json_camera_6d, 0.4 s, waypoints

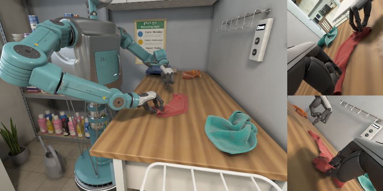R 62 64 677, 51 66 55, 70 -69 17, 2, tips 15 35 125, 22 52 126, 2 53 127. L 141 -49 852, 9 98 16, -35 -12 93, 0, tips 21 -44 80, 18 -48 125, 6 -44 75. Base. Camera 1163, -2 -93 -36
{"right": {"position": [0.062, 0.064, 0.677], "rotation": [-0.494, -0.302, 0.815, 0.704, -0.690, 0.171], "gripper": 0.002, "thumb": [0.015, 0.035, 0.125], "index": [0.022, 0.052, 0.126], "middle": [0.002, 0.053, 0.127]}, "left": {"position": [0.141, -0.049, 0.852], "rotation": [-0.932, 0.141, -0.334, -0.351, -0.119, 0.929], "gripper": 0.000, "thumb": [0.021, -0.044, 0.080], "index": [0.018, -0.048, 0.125], "middle": [0.006, -0.044, 0.075]}, "base": [0.000, 0.000, 0.000]}

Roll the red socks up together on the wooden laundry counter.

{"right": {"position": [0.062, 0.066, 0.678], "rotation": [-0.494, -0.304, 0.815, 0.712, -0.679, 0.178], "gripper": 0.000, "thumb": [0.020, 0.073, 0.106], "index": [0.018, 0.026, 0.112], "middle": [0.005, 0.037, 0.118]}, "left": {"position": [0.141, -0.048, 0.852], "rotation": [-0.932, 0.140, -0.335, -0.351, -0.120, 0.929], "gripper": 0.000, "thumb": [0.021, -0.045, 0.080], "index": [0.018, -0.048, 0.125], "middle": [0.006, -0.044, 0.074]}, "base": [0.000, 0.000, 0.000]}
